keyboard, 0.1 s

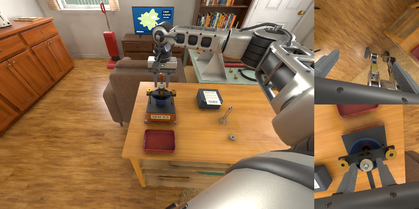R 20 331 453, 0 100 0, -100 0 5, 40. L -426 123 127, 0 100 0, 89 0 45, 110. Base. Head -27 46. Camera 550, 0 72 70, 100 0 0

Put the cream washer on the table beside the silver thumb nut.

R> x20
